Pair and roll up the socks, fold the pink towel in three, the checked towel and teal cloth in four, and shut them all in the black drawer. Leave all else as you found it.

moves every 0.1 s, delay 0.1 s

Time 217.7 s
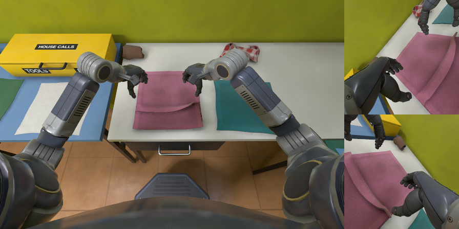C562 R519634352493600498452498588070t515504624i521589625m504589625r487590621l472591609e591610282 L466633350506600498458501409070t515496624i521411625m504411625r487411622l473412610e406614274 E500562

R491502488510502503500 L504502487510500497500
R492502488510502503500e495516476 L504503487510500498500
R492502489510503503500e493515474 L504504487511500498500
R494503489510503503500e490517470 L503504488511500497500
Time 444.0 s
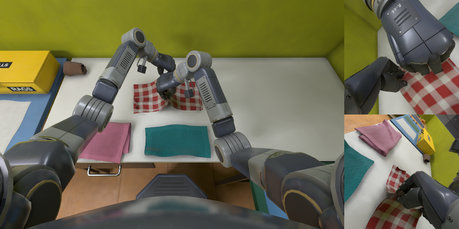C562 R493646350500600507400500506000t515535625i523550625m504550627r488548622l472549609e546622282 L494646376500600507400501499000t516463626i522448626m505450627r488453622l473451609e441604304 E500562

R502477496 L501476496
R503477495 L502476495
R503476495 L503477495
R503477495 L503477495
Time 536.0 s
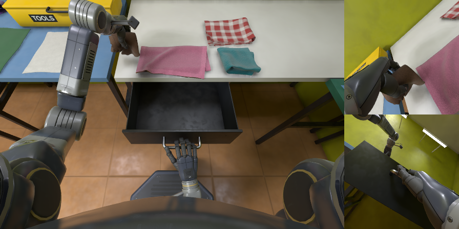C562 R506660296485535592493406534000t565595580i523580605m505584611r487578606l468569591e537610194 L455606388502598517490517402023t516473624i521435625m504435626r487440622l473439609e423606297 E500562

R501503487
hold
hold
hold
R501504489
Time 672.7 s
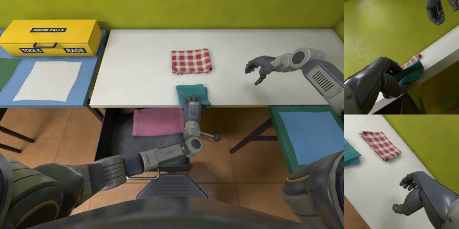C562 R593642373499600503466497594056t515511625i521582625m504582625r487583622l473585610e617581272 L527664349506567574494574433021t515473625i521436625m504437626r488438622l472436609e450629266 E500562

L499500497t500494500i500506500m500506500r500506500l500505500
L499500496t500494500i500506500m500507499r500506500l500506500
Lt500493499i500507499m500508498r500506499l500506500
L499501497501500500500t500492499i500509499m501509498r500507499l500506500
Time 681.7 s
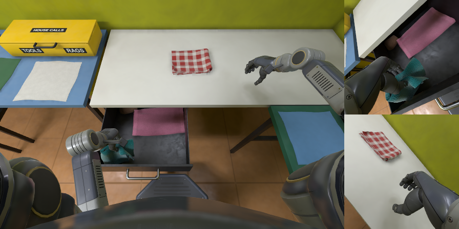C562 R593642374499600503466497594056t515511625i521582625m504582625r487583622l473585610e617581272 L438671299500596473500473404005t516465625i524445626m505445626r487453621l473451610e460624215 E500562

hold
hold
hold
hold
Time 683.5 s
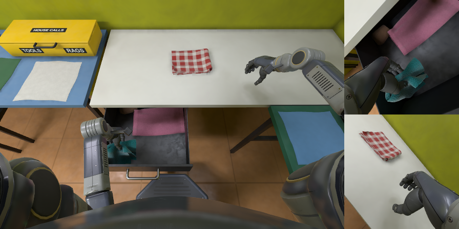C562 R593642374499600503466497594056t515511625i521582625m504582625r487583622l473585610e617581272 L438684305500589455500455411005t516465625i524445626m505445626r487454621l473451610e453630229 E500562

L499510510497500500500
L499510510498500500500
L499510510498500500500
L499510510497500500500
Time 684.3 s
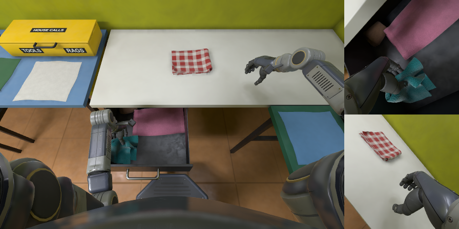C562 R593642373499600503466497594056t515511625i521582625m504582625r487583622l473585610e617581272 L437694314500585447500447415005t516465625i524445626m505445626r488454621l473451610e446632243 E500562

L499511509497500500500
L499511508497500500500
L500510507498500500500
L500509506498500500500
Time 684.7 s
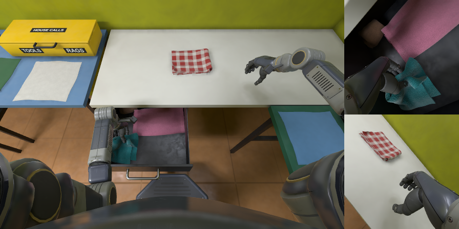C562 R593642373499600503466497594056t515511625i521582625m504582625r487583622l473585610e617581272 L437698318500583444500444417005t516465625i524445626m505445626r488454620l473451610e444632248 E500562

L499507504
L499504502499500499500
hold
L500500500
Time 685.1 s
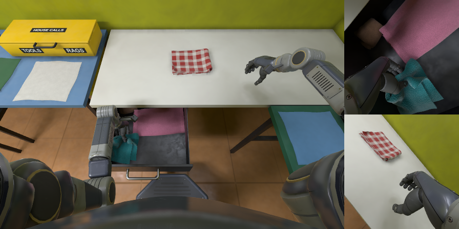C562 R593642373499600503466497594056t515511625i521582625m504582625r487583622l473585610e617581272 L437701320500582443499443418005t516465625i524445626m505445626r488454620l473451610e443632252 E500562

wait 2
L499500499i495520491
Lt502475489i496511495m499505496r500495501l498495501
Lt499497497i498495499m499491498r499486501l497481501
Lt498514500i497483500m499481500r499476502l500478500
Lt499517500i498482500m500483500r500476500l500481499
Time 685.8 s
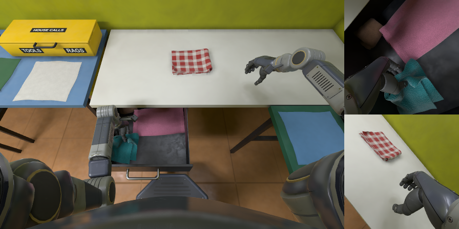C562 R593642373499600503466497594056t515511625i521582625m504582625r487583622l473585610e617581272 L437701320500582443499443418010t515465624i522440625m504439625r487444621l470439611e443632252 E500562

Lt500518500i498484499m500488500r501485500l502489499
Lt500507500i499494500m500497500l501494499
Lt500501500i501500500
Li501502500m500501500
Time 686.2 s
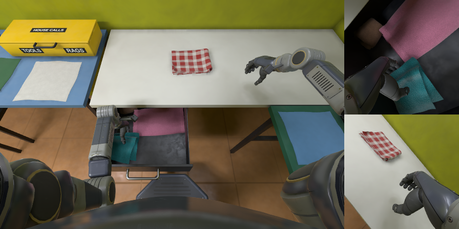C562 R593642373499600503466497594056t515511625i521582625m504582625r487583622l473585610e617581272 L437701320500582442499442418043t515483624i520423625m504425626r488425622l472424609e443632252 E500562

Li500502500
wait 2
L500498501502500500500
L500496503505500500500
L499493504507500500500
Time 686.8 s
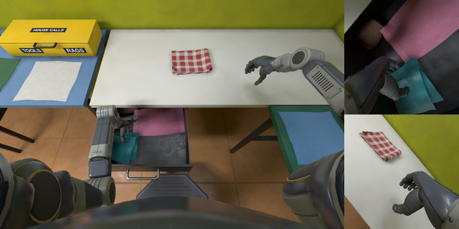C562 R593642373499600503466497594056t515511625i521582625m504582625r487583622l473585610e617581272 L437701320500584445499445416040t515481624i521426625m504425625r488425622l472423609e443632251 E500562

L499490506509500500500
L499489507511500500500
L499489507511500500500
L500489506510500500500
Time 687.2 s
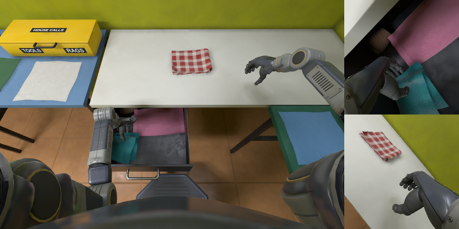C562 R593642373499600503466497594056t515511625i521582625m504582625r487583622l473585610e617581272 L437696324500591458500458409040t515481624i521426625m504425625r488425622l472423609e445632245 E500562

L500489506511500500500
L500488505511500500500
L501488504510500500500
L501488502509500500500
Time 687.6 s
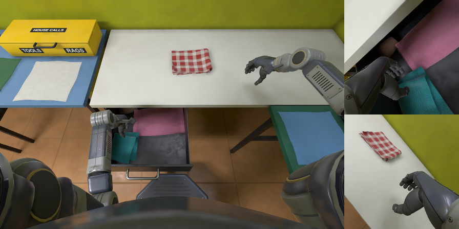C562 R593642373499600503466497594056t515511625i521582625m504582625r487583622l473585610e617581272 L437692327500596472500472404040t515481624i521426625m504425625r488425622l472423609e447632241 E500562

L500487500509500500500
L500486498507501500500
L501486498506501500500
L501486499505501499500
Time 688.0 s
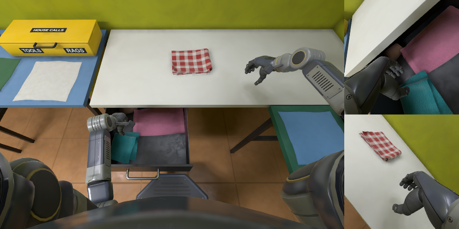C562 R593642373499600503466497594056t515511625i521582625m504582625r487583622l473585610e617581272 L438686328499599484499484401040t515481624i521426625m504425625r488425622l472423609e450631234 E500562

L501486498505501499500
L501486498505501500500
L501488498504501500500
L501491499503501500500
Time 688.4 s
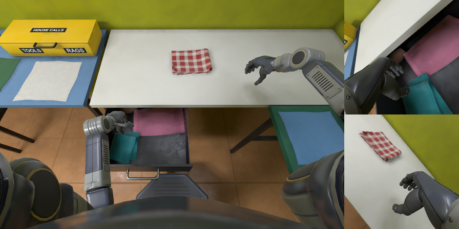C562 R593642374499600503466497594056t515511625i521582625m504582625r487583622l473585610e617581272 L439680328500600492497492400040t515481624i521426625m504425625r488425622l472423609e452631230 E500562

L500494499
L500497499
hold
hold
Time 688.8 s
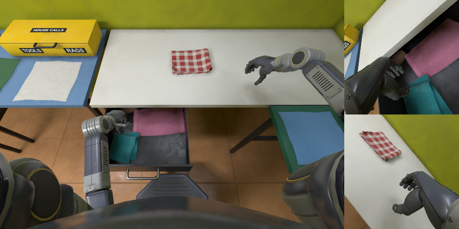C562 R593642374499600503466497594056t515511625i521582625m504582625r487583622l473585610e617581272 L439678328500600493497493400040t515481624i521426625m504425625r488425622l472423609e452630230 E500562

R498499500t500498500i500502500m500502500r500502500l500502500 L500490499501501500500t500508500i500491500m500491500r500491500l500492500
R496499501 L502478499503501500500t500510500i500490500m500490500r500490500l501493500
R493499502 L505465499504501499500t500508500
R491499503e499496505 L508456499504502499500l500496500
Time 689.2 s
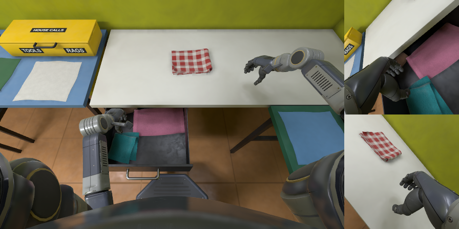C562 R592642374499600503466497594059t515510625i521584625m504584625r487585622l472587610e617581273 L440672328500600495496495400056t515489624i521417625m504417626r488417622l473417609e452630229 E500562

R489500503 L510456499505502500500
R489500504 L511461499505502500500
R488500505 L513470499505502499500
R487500505 L514478501505502499500
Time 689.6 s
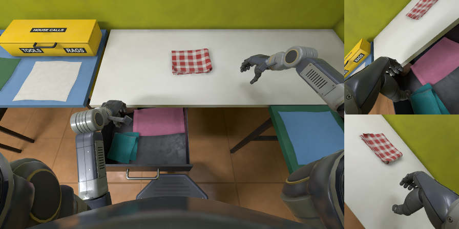C562 R587642377499600503466497594060t515509625i521584625m504584625r487585622l472587610e616580276 L446652328500600504492504400060t515491624i521416625m504416625r488415622l473413609e451630229 E500562

R486500505 L517486505503503500500
R485500505 L520491509501503500500
R484501506 L523495516500503500500
R482502507500501500500 L527496522500503500500
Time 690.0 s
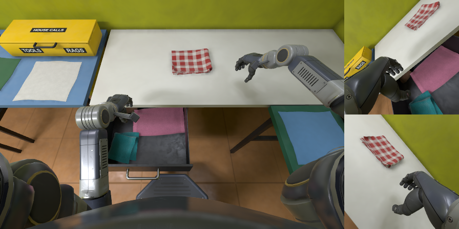C562 R582643379499600503466497594060t515509625i521584625m504584625r487585622l472587610e614580279 L453648331500600507489507401060t515491624i521416625m504416625r488415622l473413609e450631231 E500562

R481502507e493496514 L530496527500503499500
R480502507 L531496530500503499500
R481502507499500499500 L531496532500503500500
R480502507 L532497534501504500500
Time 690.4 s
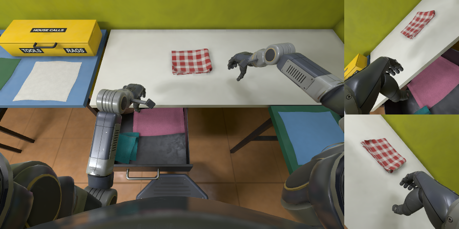C562 R573645383499600502467498594060t515509625i521584625m504584625r487585622l472587610e611579286 L468646345501600506484506402060t515491624i521416625m504416625r488415622l473413609e444632250 E500562

R480502507500501500500 L531498534501504499500
R481503507 L528498532501503499500
R481503507 L526499530500502500500e498490540
R482503507500501500500 L525500529499502500500
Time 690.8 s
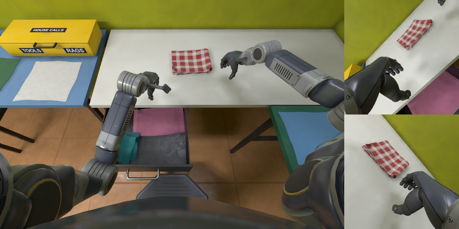C562 R565646386499600502468498595060t515509625i521584625m504584625r487585622l472587610e606580291 L482646360501600506479506402060t515491624i521416625m504416625r488415622l473413609e442629268 E500562

R482504507e488497515 L523501530499503500500
R482504507e487498515 L523503530499503500500
R482504507500501499500 L523504530499502500500
R482505507 L523505531499502500500
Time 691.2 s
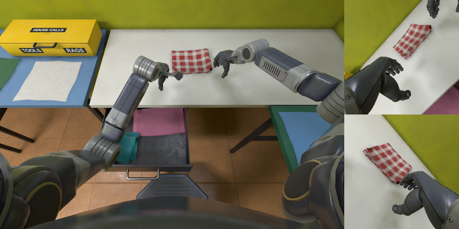C562 R558648389499600501469499595060t515509625i521584625m504584625r487585622l472587610e603579295 L491647372501600503475503403060t515491624i521416625m504416625r488415622l473413609e444624280 E500562

R482506507499501500500 L521506532499502500500
R483506508 L520507531499502500500
R484505507 L518507529499502500500
R486504505500501500500 L515507525499502500500
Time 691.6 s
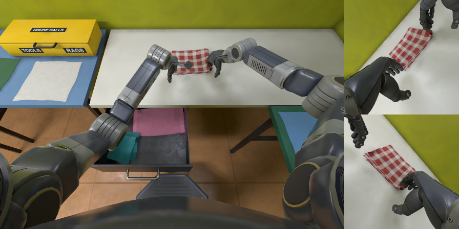C562 R550651394500600500470500595060t515509625i521584625m504584625r487585622l472587610e595581302 L502651387500600500472500404060t515491624i521416625m504416625r488415622l473413609e452612297 E500562

R490503503 L510505518
R493502501 L506503511
R496500500 L502501504
L500500500
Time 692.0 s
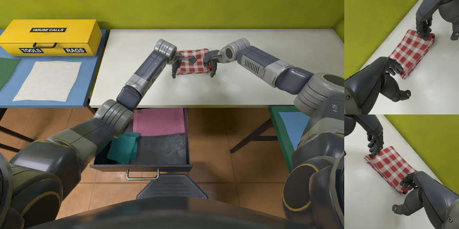C562 R547653395500600500471500596060t515509625i521584625m504584625r487585622l472587610e592581303 L505652393500600500471500404060t515491624i521416625m504416625r488415622l473413609e456606301 E500562

hold
L499500498500501500500
hold
hold
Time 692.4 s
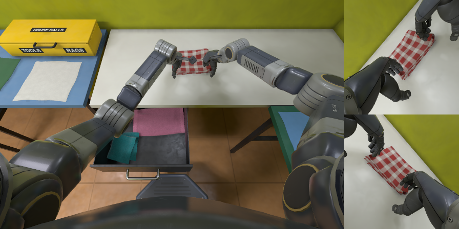C562 R547653395500600500471500596060t515509625i521584625m504584625r487585622l472587610e592581303 L505653393500600500470500404060t515491624i521416625m504416625r488415622l473413609e456606301 E500562

L499499499
hold
R499498498
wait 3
R501499501 L501499502500499498500
R503499505500500502500 L503500505499497496500
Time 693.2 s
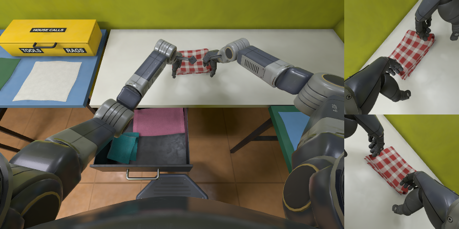C562 R547653395500600500471500596060t515509625i521584625m504584625r487585622l472587610e592581303 L505653393500600500470500404060t515491624i521416625m504416625r488415622l473413609e456606302 E500562

R504500508499501504500 L505501508499496495500
R506501510498501505500 L506502510499495493500
R505502510498501506500 L505504511498495492500
R503502509499501506500 L505505510498495493500
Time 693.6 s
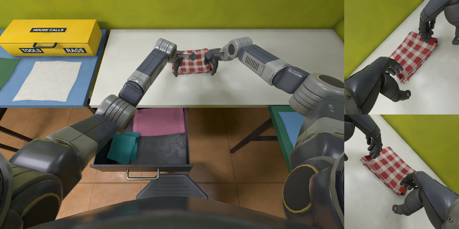C562 R549653399493600498472500596060t515509625i521584625m504584625r487585622l472587610e588584305 L508654398509600498477500403060t515491624i521416625m504416625r488415622l473413609e459601305 E500562

R502504507500500504500 L505506508499496494500
R501507505500500503500 L504507506500497496500
R500511504 L503509505
R499513503 L503510503
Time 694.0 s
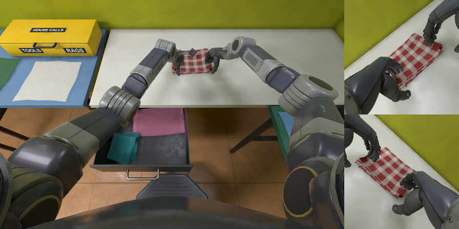C562 R550655402487599497472500596060t515509625i521584625m504584625r487585622l472587610e584586306 L511657401516599496482499402060t515491624i521416625m504416625r488415622l473413609e463597307 E500562

R499512500 L501509500
R499510498 L499508498
R499507498 L498505497
R499504499 L498502497
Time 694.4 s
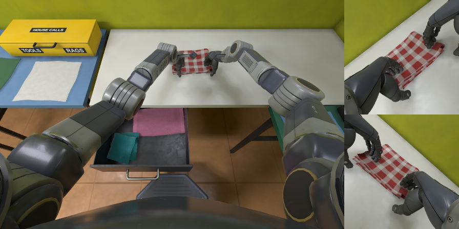C562 R550662403487599497473500596060t515509625i521584625m504584625r487585622l472587610e579589307 L512662403516599497482500402060t515491624i521416625m504416625r488415622l473413609e467591309 E500562

hold
hold
L499499496
hold
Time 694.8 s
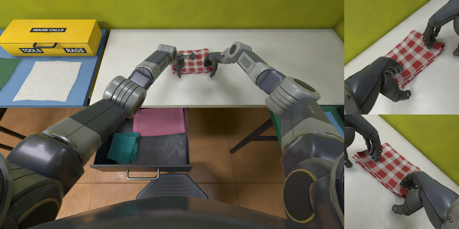C562 R550663404487599497473499596060t515509625i521584625m504584625r487585622l472587610e579589307 L512663403517599497482500402060t515491624i521416625m504416625r488415622l473413609e467590309 E500562

L498499497
hold
hold
hold
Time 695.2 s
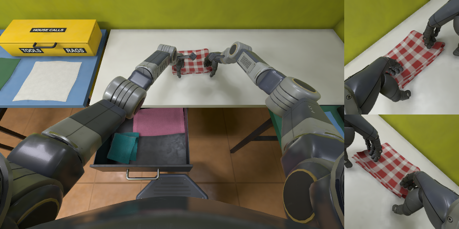C562 R550662404487599497473499596060t515509625i521584625m504584625r487585622l472587610e579589307 L512663403516599497482500402060t515491624i521416625m504415625r488415622l473413609e467591309 E500562

hold
hold
L499498496
hold
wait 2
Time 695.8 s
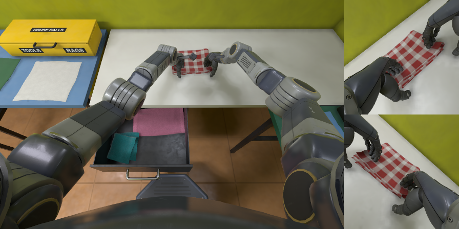C562 R550662404487599497473499596060t515509625i521584625m504584625r487585622l472587610e579589307 L512663402516599497482500402060t515491624i521416625m504415625r488415622l473413609e467592309 E500562

R499500498 L498499497
L498500497
R499500498 Lm500501499
hold
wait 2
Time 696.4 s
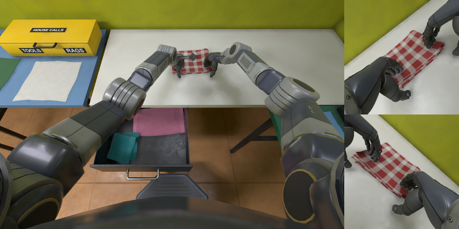C562 R550663404487599497473499596060t515509625i521584625m504584625r487585622l472587610e578590307 L512663402516599497482500402060t515491624i521416625m504416624r488415622l473413609e467592309 E500562

R499499493 L499499494
R499499488e513499495 L499499488m500500501
R500500481 L498500480
R500499475 L499500474
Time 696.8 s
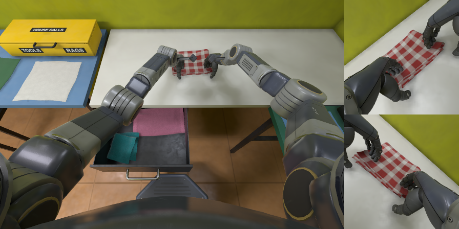C562 R550663401487599497473499596060t515509625i521584625m504585625r487585622l472587610e582589305 L512663399516599497482500402060t515491624i521416625m504416625r488415622l473413609e464597307 E500562

R499499472 L499500472r500501499
R499500473 L499500473
R499500474e519497487 L499500473
R499500474e517497487 L499499474
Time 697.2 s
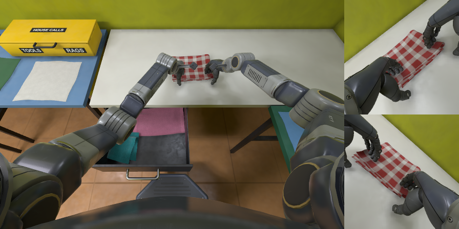C562 R550663388487599498473499596060t515509625i521584625m504585625r487585622l472587610e595589297 L511663387516599497482500402060t515491624i521416625m504416625r488416621l473413609e456613295 E500562

R499499474 L499499474r500499501
R499500474 L499500474e491513485
R499500474m500499500 L500500474e491513485
R499499474 L500500475
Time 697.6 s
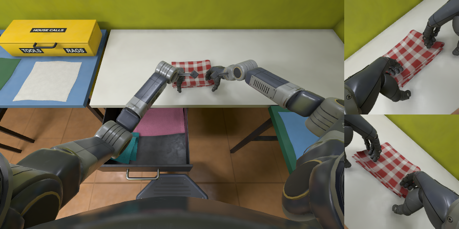C562 R550663378487599498473499596060t515509625i521584625m504585625r487585622l472587610e603590289 L511663376516599497482500402060t515491624i521416625m504416625r488415622l473413609e452619287 E500562

R499499474 L499500475
R499500474 L499500474
R499500474m500499500e510501485 L500500474
R499499475 L500500475r500501500
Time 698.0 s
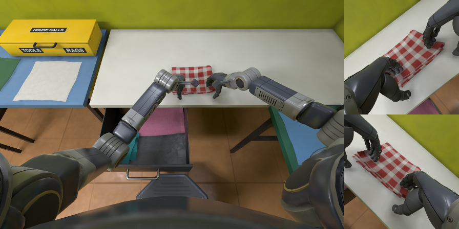C562 R550663367487599497473499596060t515509625i521584625m504585625r487585622l472587610e608591281 L511663365516599497482500402060t515491624i521416625m504416625r488415622l473413609e450624279 E500562

R500500477 L499500477
R499500480 L499500480
R499500486 L500500485
R499500491 L500500490
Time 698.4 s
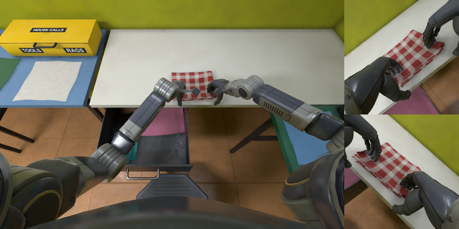C562 R550663359487599497473499596060t515509625i521584625m504584625r487585622l472587610e611593275 L511663357516599497482500402060t515491624i521416625m504416625r488415622l473413609e449627273 E500562

R499500495
hold
L499500499m499500499
Rm500499501
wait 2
